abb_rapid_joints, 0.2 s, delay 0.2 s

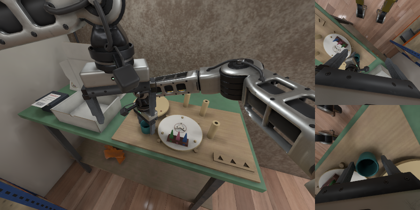R joints 89 13 -109 74 -86 71 -60, 497 -44 42, 0 0 -100, 86 51 0, 78. L joints 105 17 -80 106 -72 100 -89, 341 10 282, 0 0 -100, 0 100 0, 110. Torso joints 400. Base. Camera 123 -18 483, 75 -16 -64, -21 -98 0
T_ROB_R: MoveAbsJ [88.7,13.3,-108.6,74.3,-86.2,71.4,-59.8], vmax, fine, tool0;
T_ROB_R: g_MoveTo 77.8;
T_ROB_L: MoveAbsJ [105.3,17.5,-79.5,105.8,-71.6,100.1,-88.7], vmax, fine, tool0;
T_ROB_L: g_MoveTo 110.0;
Set_torso [400.0];
Set_base [0.0,0.0,0.0];

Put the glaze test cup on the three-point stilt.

T_ROB_R: g_MoveTo 19.1;
